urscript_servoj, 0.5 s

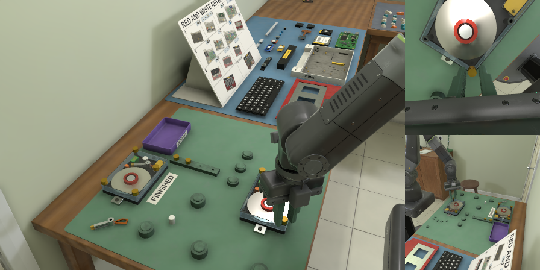R joints -23 27 117 0 35 -109, 382 64 45, 0 0 -100, -75 -66 0, 21. Torso joints 409. Base. Camera 320 574 616, 35 -73 -59, -91 -42 -2
servoj([-0.3942, 0.4786, 2.0465, 0.0024, 0.6138, -1.8955])
rq_move(206)
set_torso([0.409])
set_base([0.000, 0.000, 0.0000])

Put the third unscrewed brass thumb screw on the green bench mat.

servoj([-0.3941, 0.4782, 2.0470, -0.0019, 0.6146, -0.6873])
set_base([0.000, 0.000, -0.0001])
